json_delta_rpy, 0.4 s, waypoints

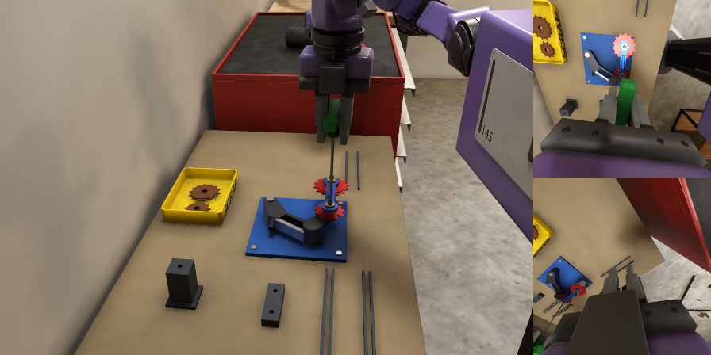R 333 -350 186, 0 0 -100, -61 -79 0, 17. L 367 -50 193, 0 0 -100, -96 29 0, 21. Base. Camera 479 593 506, -2 -86 -51, -100 4 -3

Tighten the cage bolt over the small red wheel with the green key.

{"right": {"position": {"x": 0.3, "y": -0.2, "z": 0.0}}, "left": {"position": {"x": 0.4, "y": -0.3, "z": -6.0}, "rotation": {"roll": 0.0, "pitch": 0.0, "yaw": -0.3}, "grip": 0.00}, "base": {"forward": -0.2, "left": 0.0, "turn_left": 0.0}}
